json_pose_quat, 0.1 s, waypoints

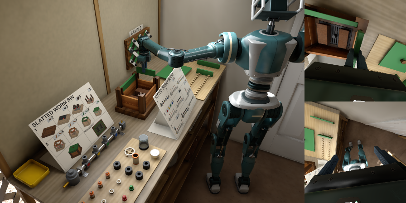R 404 -103 1332, 0 0 -100, 0 -100 0, 110. L 165 701 1062, 0 0 -100, 91 -41 0, 11. Base. Camera -1241 632 1835, 80 1 -59, 1 -100 -1
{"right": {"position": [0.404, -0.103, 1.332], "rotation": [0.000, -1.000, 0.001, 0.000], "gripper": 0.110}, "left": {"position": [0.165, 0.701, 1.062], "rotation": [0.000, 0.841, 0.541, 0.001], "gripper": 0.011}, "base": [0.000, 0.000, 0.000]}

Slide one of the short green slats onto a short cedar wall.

{"left": {"position": [0.165, 0.702, 1.041], "rotation": [0.000, 0.843, 0.538, 0.002], "gripper": 0.000}}
